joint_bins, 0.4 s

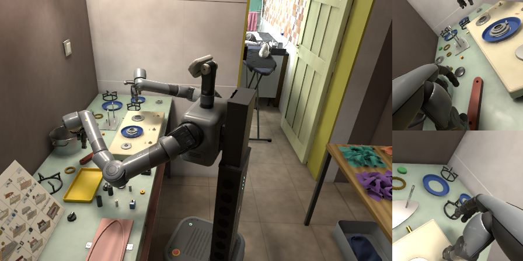R joints 49 58 -35 99 37 -102 80, 652 -342 980, 2 0 -100, 67 -74 1, 66, tips 17 6 124, 27 88 125, 6 88 125, -13 40 66. L joints 46 50 -26 95 81 -76 -19, 635 174 931, 0 -3 -100, -53 85 -3, 37, tips 17 -10 114, 27 -83 115, 6 -44 75, -13 -40 66. Torso joints 573. Base. Camera -318 1163 1762, 29 -82 -50, -93 -36 4

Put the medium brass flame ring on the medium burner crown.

128 128 128 128 128 128 128 175 128 128 128 128 128 128 128 128 128 128 128 128 122 137 138 93 130 134 104 97 128 128 128 128 128 128 128 128 128 128 128 128 128 128 128 128
